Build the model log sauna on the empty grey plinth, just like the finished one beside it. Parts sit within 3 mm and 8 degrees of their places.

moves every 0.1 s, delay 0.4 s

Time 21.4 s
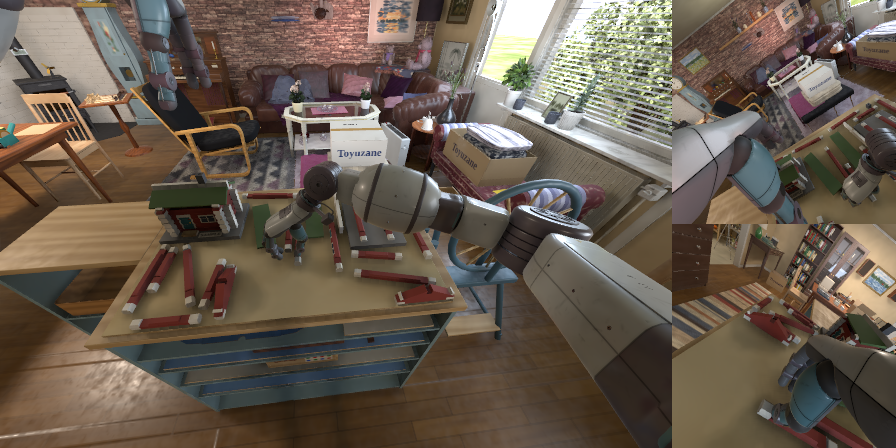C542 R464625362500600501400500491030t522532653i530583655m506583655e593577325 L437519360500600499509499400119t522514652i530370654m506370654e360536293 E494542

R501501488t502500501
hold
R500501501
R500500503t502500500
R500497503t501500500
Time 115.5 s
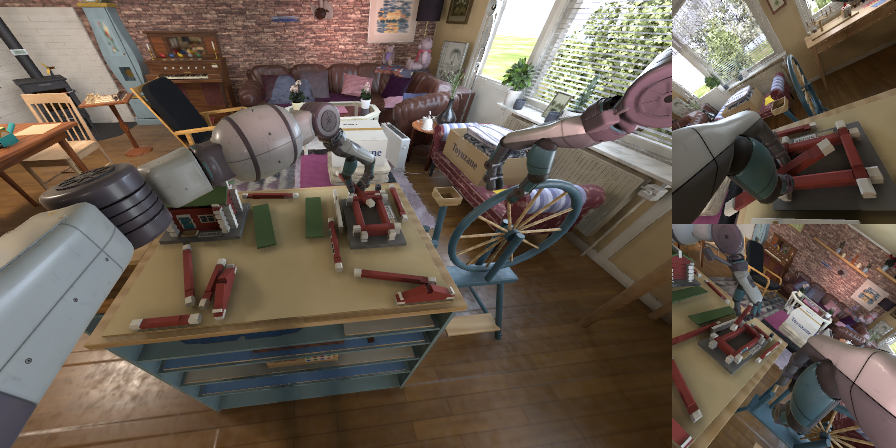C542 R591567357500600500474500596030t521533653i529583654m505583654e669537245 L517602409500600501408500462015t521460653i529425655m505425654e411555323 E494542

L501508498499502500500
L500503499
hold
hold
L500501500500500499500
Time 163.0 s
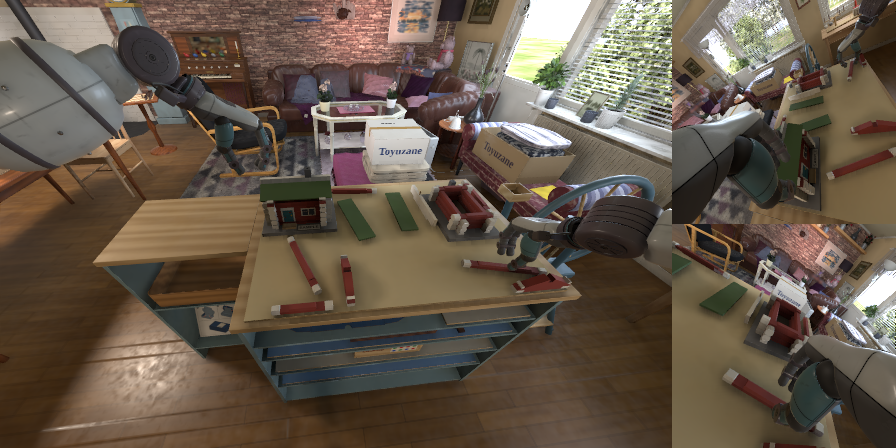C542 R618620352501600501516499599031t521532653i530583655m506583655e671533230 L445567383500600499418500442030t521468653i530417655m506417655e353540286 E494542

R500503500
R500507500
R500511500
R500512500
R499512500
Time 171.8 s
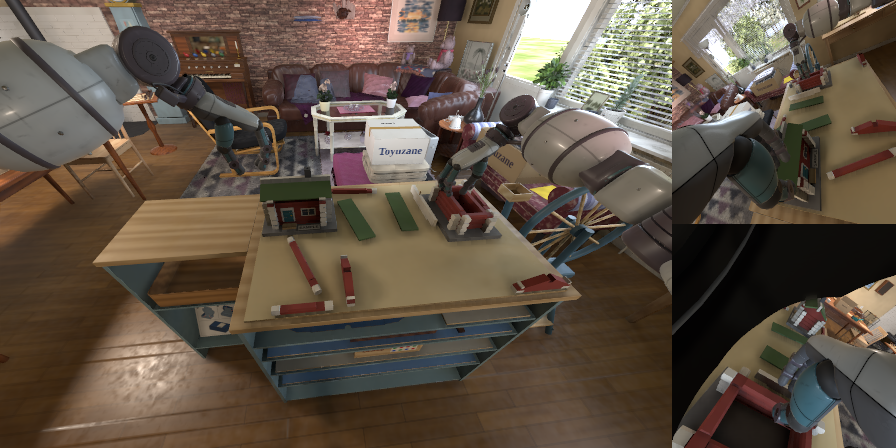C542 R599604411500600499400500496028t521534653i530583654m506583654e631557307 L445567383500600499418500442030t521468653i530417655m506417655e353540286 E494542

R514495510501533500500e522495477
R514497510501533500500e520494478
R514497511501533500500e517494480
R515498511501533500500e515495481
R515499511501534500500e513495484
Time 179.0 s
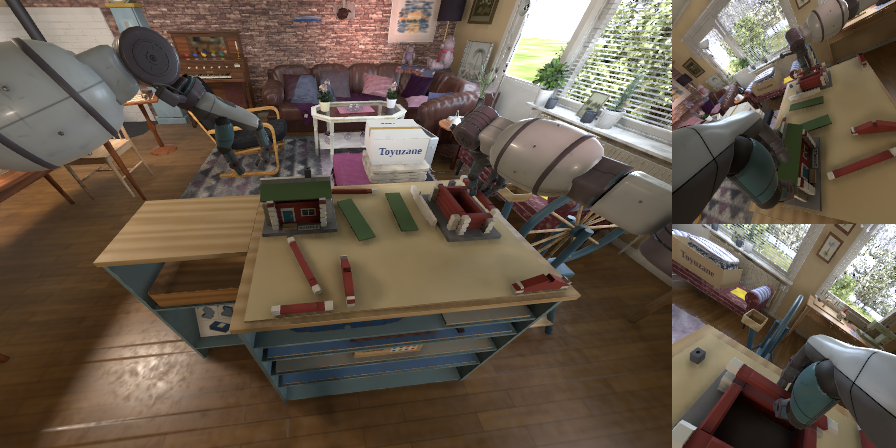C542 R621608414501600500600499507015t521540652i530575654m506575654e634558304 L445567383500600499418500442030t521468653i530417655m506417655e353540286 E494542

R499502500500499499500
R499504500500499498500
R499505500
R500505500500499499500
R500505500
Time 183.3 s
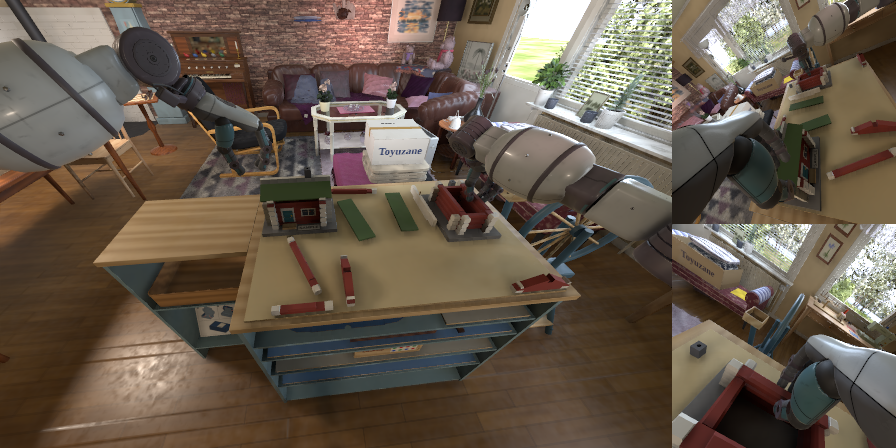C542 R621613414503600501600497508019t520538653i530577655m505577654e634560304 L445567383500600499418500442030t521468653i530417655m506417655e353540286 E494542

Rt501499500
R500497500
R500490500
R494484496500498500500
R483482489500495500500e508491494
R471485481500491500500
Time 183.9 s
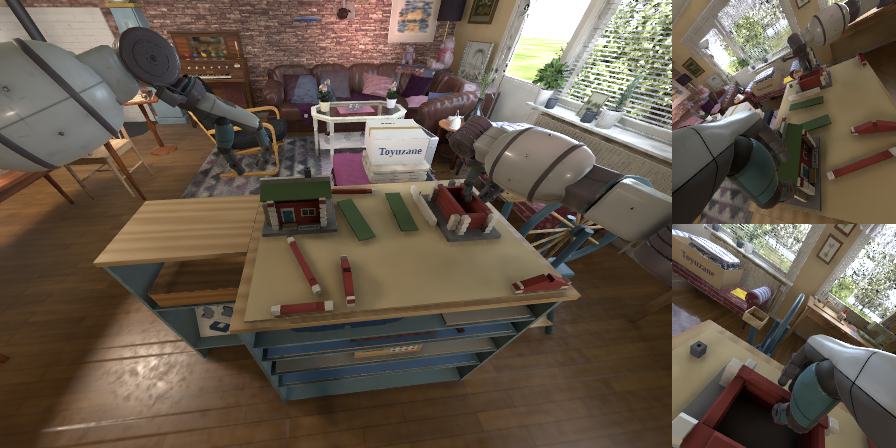C542 R621613414503600501600497508030t521533653i530583655m505583654e634560304 L445567383500600499418500442030t521468653i530417655m506417655e353540286 E494542

R460488474500487500500
R454492469499485501500
R451495468499485501500e509499491
R451497468499485501500e507498493
R450499468499484501500e504500495
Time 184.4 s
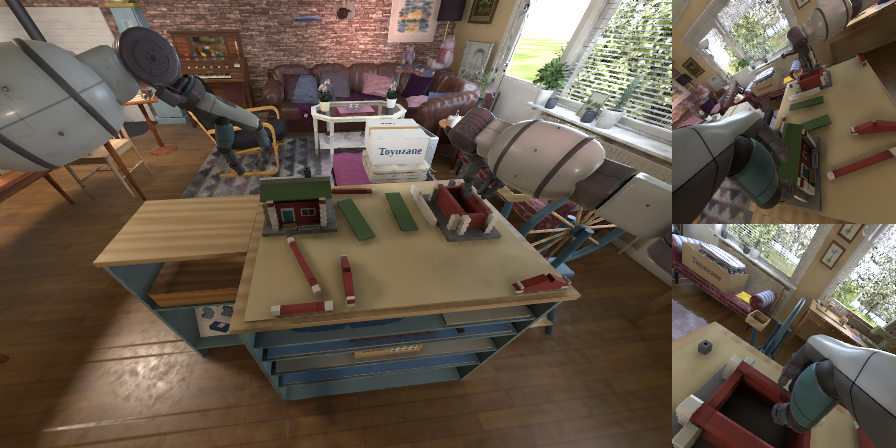C542 R612605408503600502599497517030t521533653i530583655m505583654e638558300 L445567383500600499418500442030t521468653i530417655m506417655e353540286 E494542

R450499468499484501500e502502497
R450500468499484501500e499503500
R451501468499484500500e498504502
R450500468499484501500e495503504
R450502468498484501500e494504506
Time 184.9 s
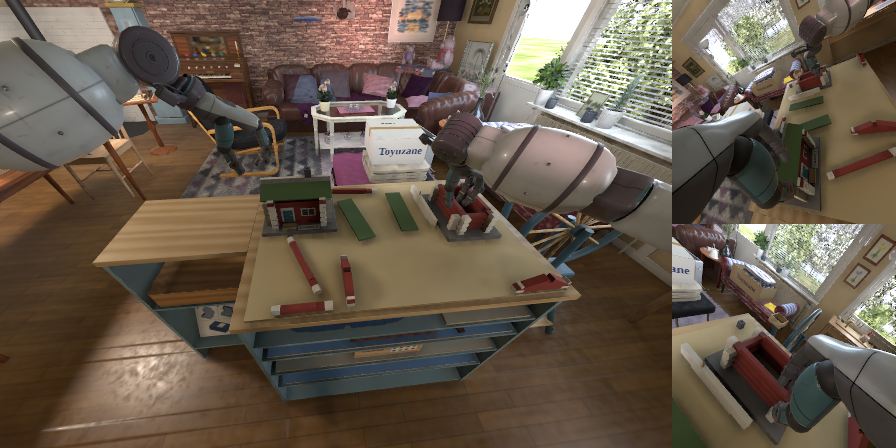C542 R590603394502600502591497540030t521533653i530583655m505583654e641557297 L445567383500600499418500442030t521468653i530417655m506417655e353540286 E494542

R450501468499485501500e490505509
R450503468499485500500e489507511
R450503468499484501500e487506512
R450504468499484501500e485507513
R451504468499484501500e482509514
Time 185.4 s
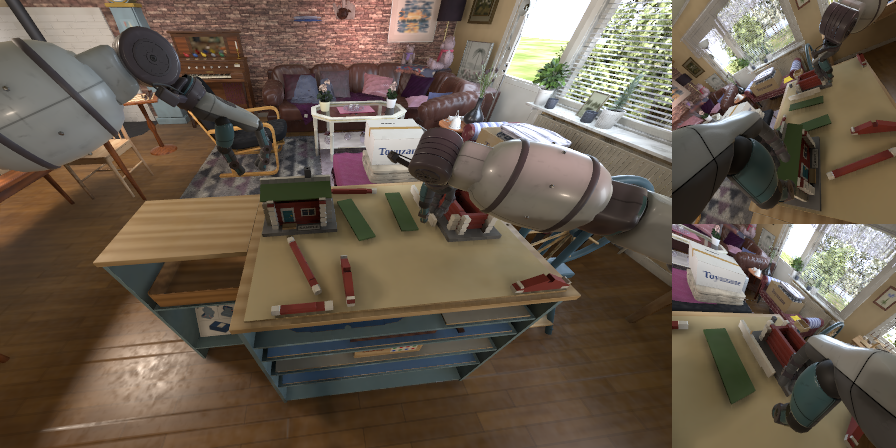C542 R565603378501600502577497564030t521533653i530583655m505583654e640559298 L445567383500600499418500442030t521468653i530417655m506417655e353540286 E494542

R451504468499484500500e479508517
R451505468499484500500e477506519
R451505469499485501500e476495521
R451506469499485501500e474493522
R451507468499485501500e471500521
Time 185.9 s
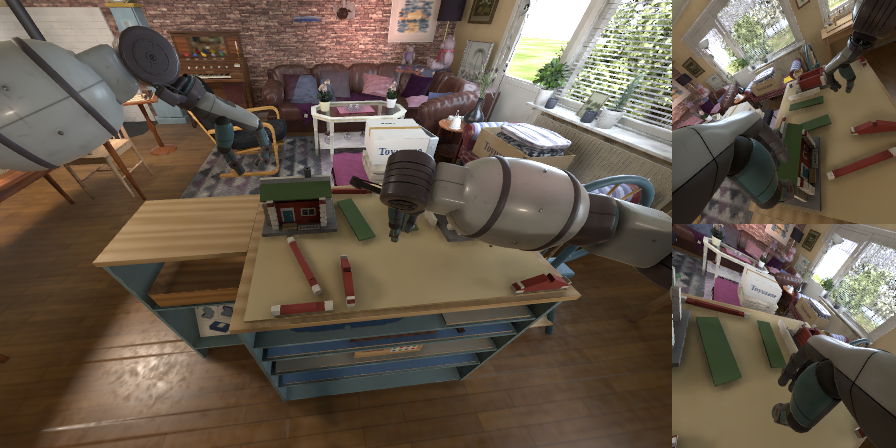C542 R539604362501600502556498583030t521533653i530583655m505583654e633563304 L445567383500600499418500442030t521468653i530417655m506417655e353540286 E494542

R451508467499484500500e467506521
R452508469499484500500e466495523
R452510469499485500500e464493524
R453512470499485501500e462501520
R453514469499485501500e460512516
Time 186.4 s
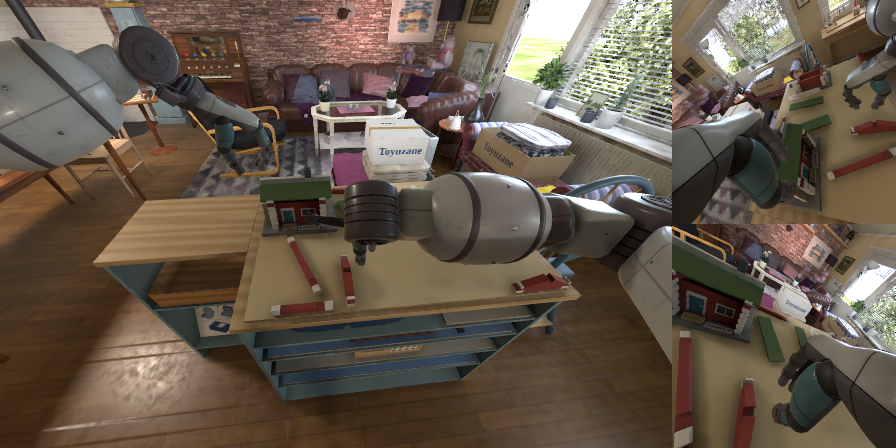C542 R513607346500600502532498595030t521533653i530583655m505583654e619563315 L445567383500600499418500442030t521468653i530417655m506417655e353540286 E494542

R457516472499486501500e463514513
R464518476499489500500e468514510
R475518484499492500500e478512505
R485516491500495501500e489510501
R494511496
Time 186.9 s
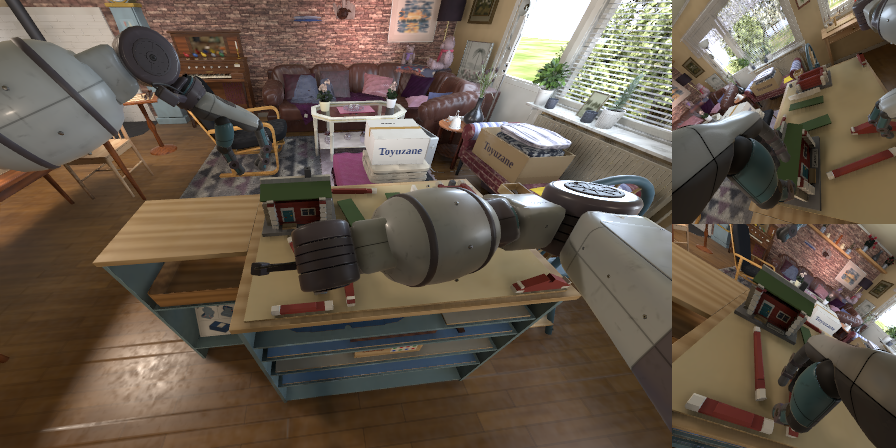C542 R489613330500600501505499600030t521533653i530583655m505583654e600564326 L445567383500600499418500442030t521468653i530417655m506417655e353540286 E494542

hold
R500501500
hold
hold
R500503500
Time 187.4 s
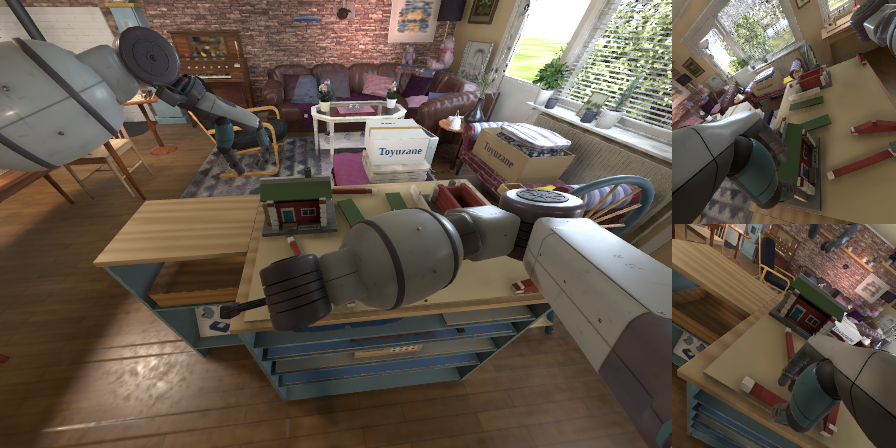C542 R477621322500600501492499600030t521533653i530583655m505583654e589569329 L445567383500600499418500442030t521468653i530417655m506417655e353540286 E494542

R500506500
R500510501
R500512501
R500513500500499500500
R500511499
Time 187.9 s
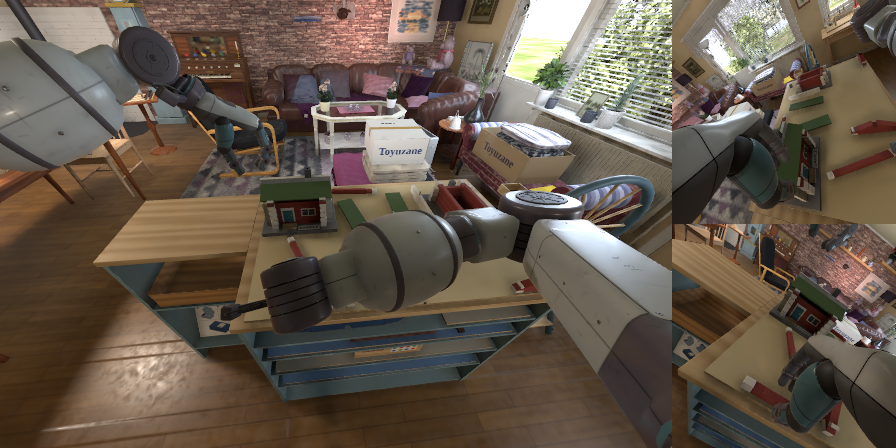C542 R476622322500600500492500600030t521533653i530583655m505583654e589570329 L445567383500600499418500442030t521468653i530417655m506417655e353540286 E494542

R500507500500500500500
R500504500
R500502500
hold
hold
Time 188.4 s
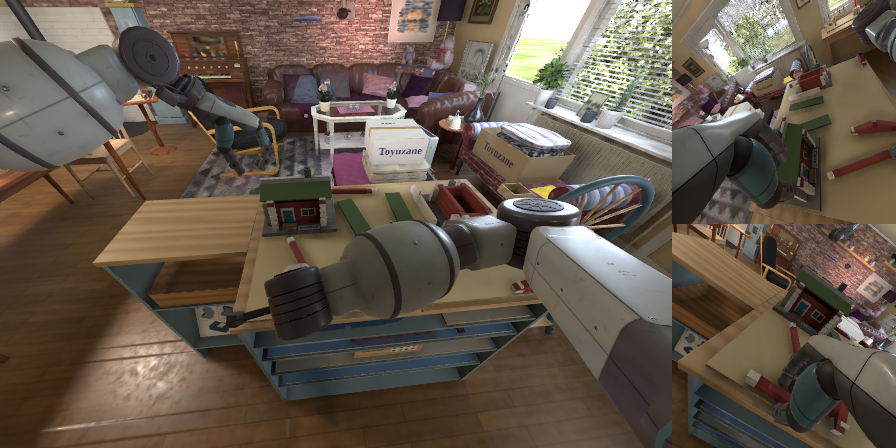C542 R476628323500600500491500600030t521533653i530583655m505583654e590574328 L445567383500600499418500442030t521468653i530417655m506417655e353540286 E494542

R500500501t500502500i500498500m500499500
Rt500505500i500495500m500495500e500496501
R500500501i500495500
R500500501t500504500i500494500m500495500
Rt500504500i500495500m500495500
Rt500504500i500494500m500495500
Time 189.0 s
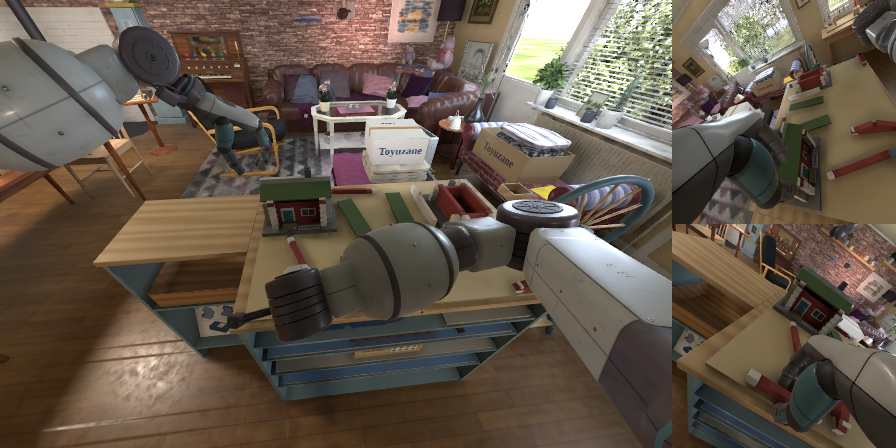C542 R476629323500600500491500600026t521535653i530581655m505581654e590574328 L445567383500600499418500442030t521468653i530417655m506417655e353540286 E494542

R500499500t500500499i500498500m501500500
R500498500t501507498i500495498m501499499
R500494500t501514496i500492497m500497498
R501488501t502518495i500489496m500495498
R506479504
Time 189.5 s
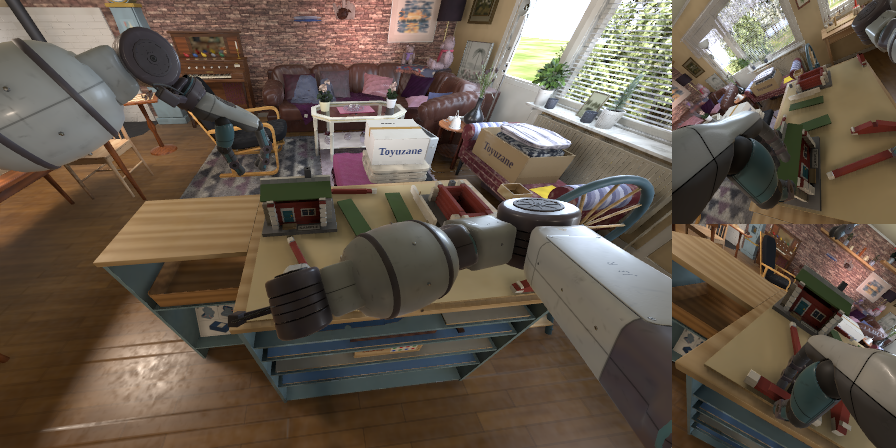C542 R476629323500600500491500600017t521538654i530575655m505575655e590573328 L445567383500600499418500442030t521468653i530417655m506417655e353540286 E494542

R514473508t502517495i499489496m500494498e517480500
R527471514e533475494
R539473520e547475486
R546478524e555478478
R548481525e557477474
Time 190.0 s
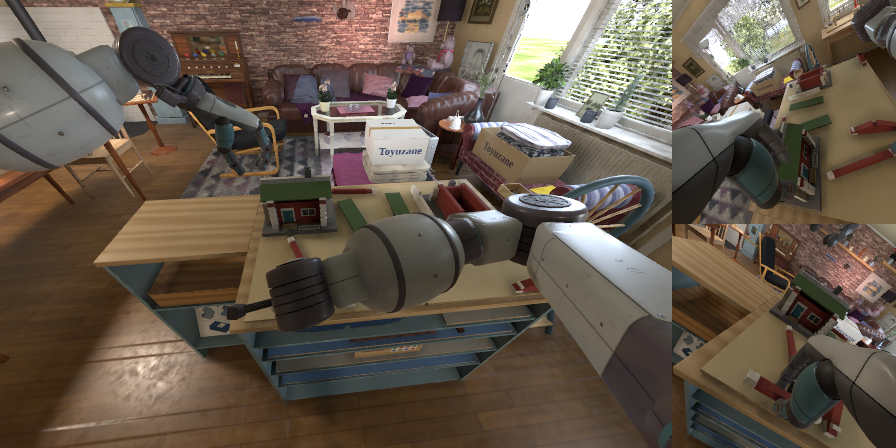C542 R478622324500600500491500600015t521540653i530574655m506576654e591571328 L445567383500600499418500442030t521468653i530417655m506417655e353540286 E494542

R548484526e556479469
R549487526e553482465
R549489527e550484463
R550490526e546485461
R550490527500501500500e543487460
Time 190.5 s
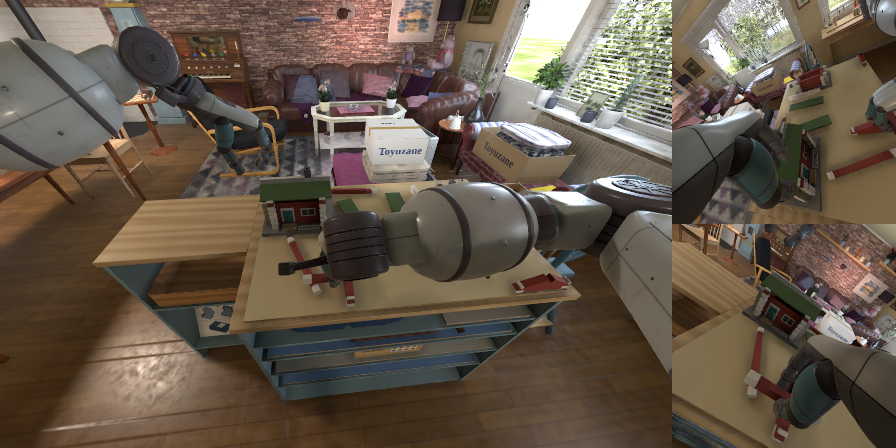C542 R499610335500600500491500600015t521539653i529574655m505575654e614559320 L445567383500600499418500442030t521468653i530417655m506417655e353540286 E494542

R550491527e539487460
R549493527e535489461
R549493527e531490462
R550494527e527491463
R551495527e523493465
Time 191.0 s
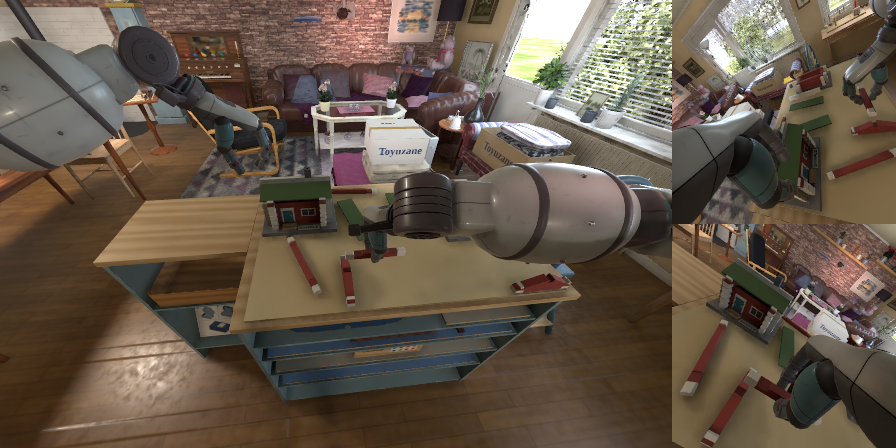C542 R525605348500600500492500600015t521539653i529574655m505575654e639551301 L445567383500600500418500442030t521468653i530417655m506417655e353540286 E494542

R550496527e521493467
R550496527e518493470
R550497527e514493474
R550497527
R550498527
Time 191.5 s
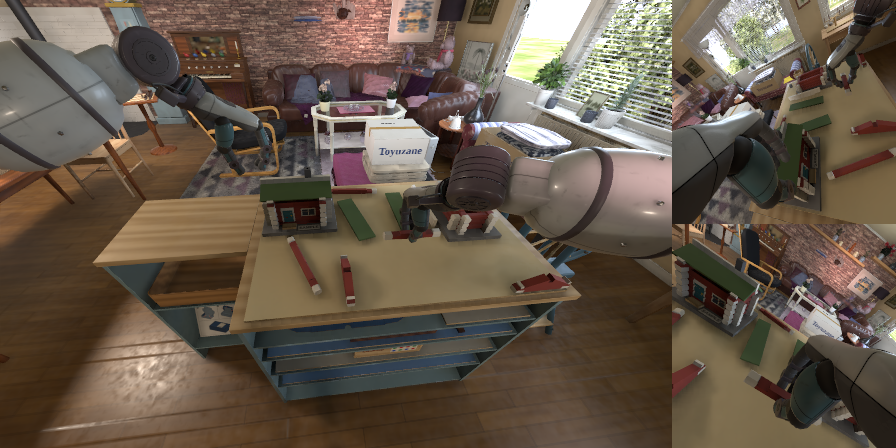C542 R550601362500600500492500600015t521539653i529574655m505575654e654545281 L445567383500600500418500442030t521468653i530417655m506417655e353540286 E494542

R550500526
R550499527
R550500527
R549503526
R548505526
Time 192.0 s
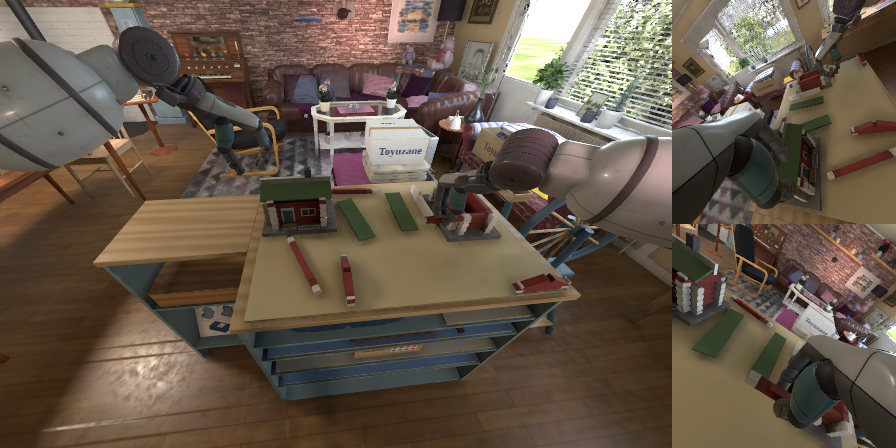C542 R579600376500600500492500600015t521539653i529574655m505575654e661543267 L445567383500600499418500442030t521468653i530417655m506417655e353540286 E494542

R542506523e501498498
R534508518
R523508512
R513509507
R505506503
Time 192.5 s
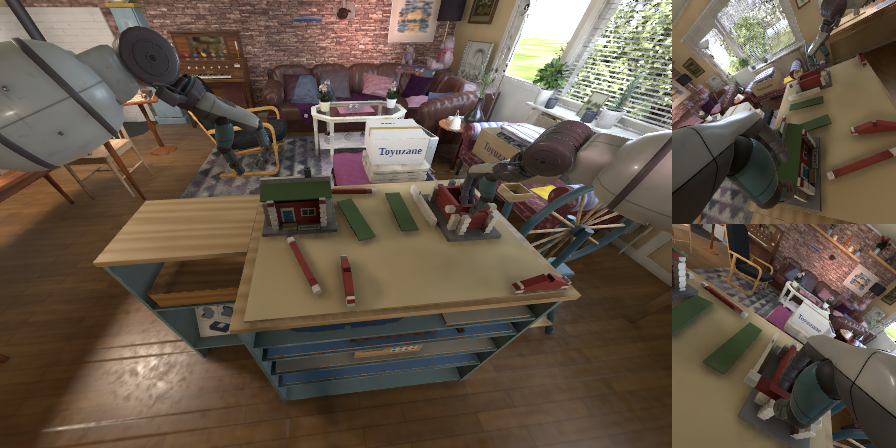C542 R602601388500600500492500600015t521539653i529574655m505575654e663543263 L445567383500600500418500442030t521468653i530417655m506417655e353540286 E494542

hold
hold
hold
R500501500500501499500
R500502500
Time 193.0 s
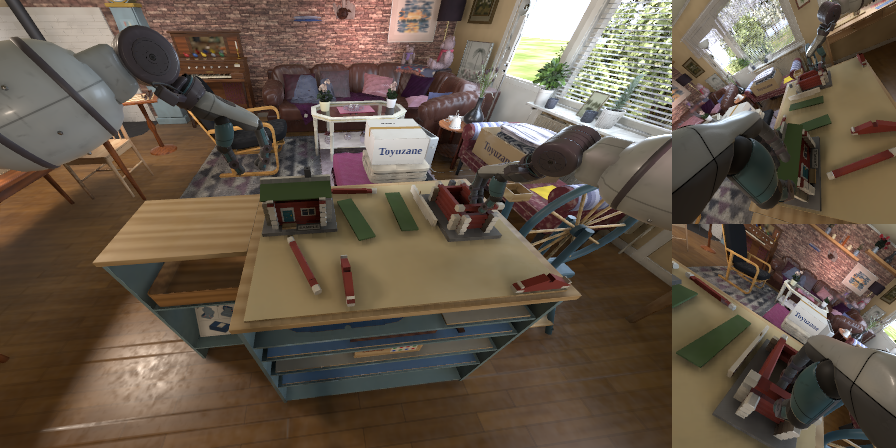C542 R611605393500600500492500600015t521539653i529574655m505575654e663543263 L445567383500600499418500442030t521468653i530417655m506417655e353540286 E494542

R499504500500501499500
R499505500500501499500
R500506500
R500505500
R500505500
R500505500
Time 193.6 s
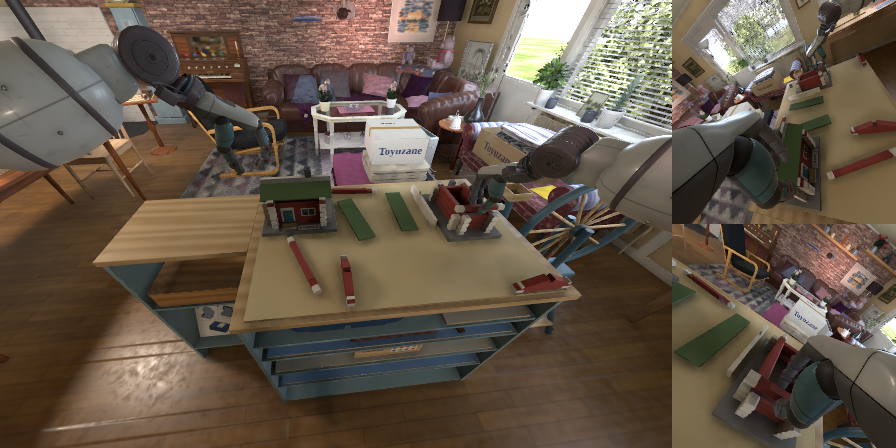C542 R611606393501600500493500600015t521539653i529574655m505575654e663543264 L445567383500600499418500442030t521468653i530417655m506417655e353540286 E494542

R500505500
R500504500
hold
hold
Rt501509498i500495499m500497499
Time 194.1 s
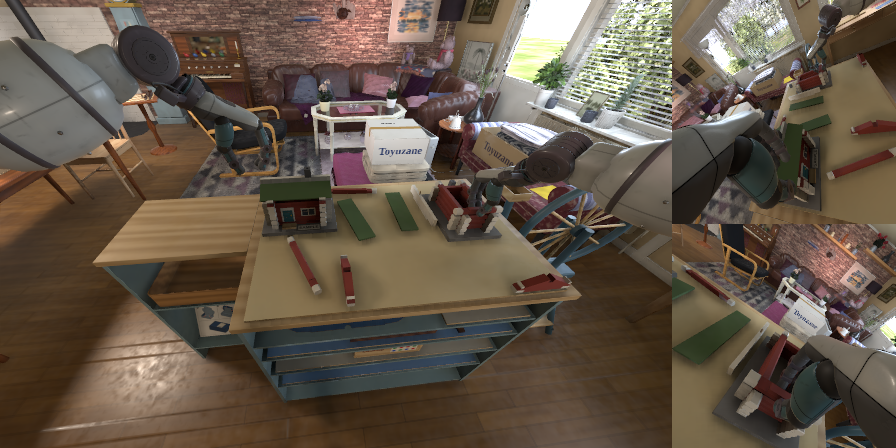C542 R611609393502600500494500600015t521539653i529574654m505575654e663543264 L445567383500600499418500442030t521468653i530417655m506417655e353540286 E494542

Rt500499500i500499500m500499500
Ri500501500m500501500
hold
Rt500500499i500501500m500501500
Rt500499500i500501500m500502500
Rt500495500i500505500m500506500
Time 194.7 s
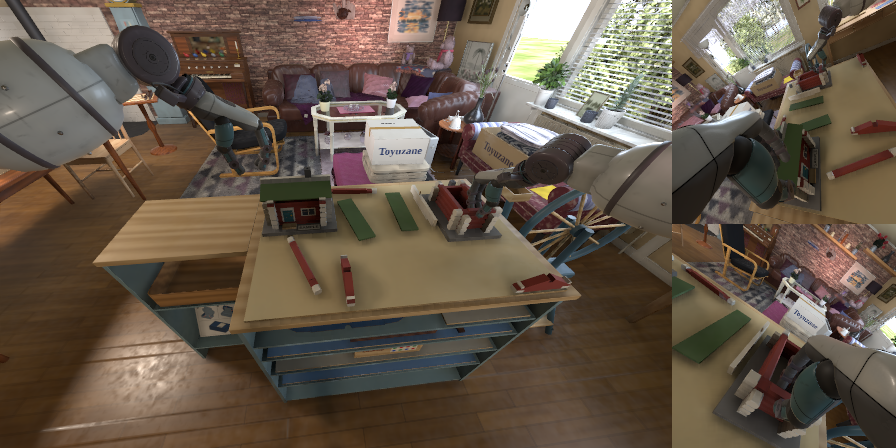C542 R610609393502600500494500600017t521537653i530575655m505575654e663544264 L445567383500600499418500442030t521468653i530417655m506417655e353540286 E494542

Rt500494501i500507500m500506500
Rt500496500m500505500
Rt500499500
Rt500501500
hold
R500497500 L500498499
